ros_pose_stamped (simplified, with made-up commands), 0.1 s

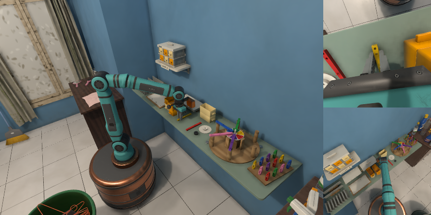R 589 80 866, 0 0 -100, -67 74 0, 13. Base. Camera 754 -1035 1718, -22 81 -55, 98 19 -11
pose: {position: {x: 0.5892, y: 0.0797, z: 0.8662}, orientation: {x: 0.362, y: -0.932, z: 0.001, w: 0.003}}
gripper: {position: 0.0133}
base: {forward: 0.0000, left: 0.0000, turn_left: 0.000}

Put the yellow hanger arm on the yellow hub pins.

pose: {position: {x: 0.5901, y: 0.0799, z: 0.8871}, orientation: {x: 0.349, y: -0.937, z: -0.001, w: -0.001}}
gripper: {position: 0.0003}
